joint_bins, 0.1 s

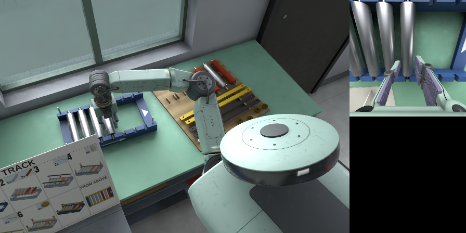R joints 32 112 -82 94 -67 96 80, 704 165 69, 0 0 -100, -25 -97 0, 35. Torso joints 604. Base. Camera 34 403 1083, 44 -39 -81, -60 -79 5

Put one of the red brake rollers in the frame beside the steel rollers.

136 130 133 129 131 132 122 83 128 128 128 128
